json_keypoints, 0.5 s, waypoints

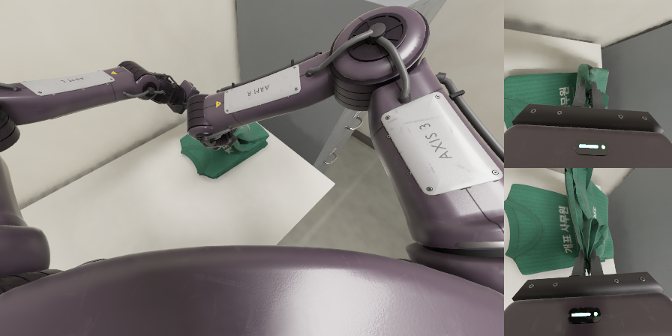R 571 87 197, 69 -3 -72, 50 -70 51, 8. L 732 229 198, 64 -23 -73, 40 -71 58, 9. Base. Head 0 58. Camera 126 2 669, 53 0 -85, 0 -100 0
{"right": {"points": [487.8, 91.0, 283.0, 564.0, 97.2, 189.5, 578.1, 77.7, 203.9]}, "left": {"points": [655.5, 256.5, 285.8, 738.1, 218.4, 206.3, 726.7, 238.9, 189.8]}, "base": [0.0, 0.0, 0.000], "head": [0.000, 1.013]}

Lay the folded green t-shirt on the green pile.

{"right": {"points": [476.5, 104.3, 276.7, 554.1, 110.3, 184.5, 566.9, 92.4, 197.6]}, "left": {"points": [644.0, 272.7, 279.4, 726.3, 234.4, 199.9, 716.6, 251.6, 185.4]}}
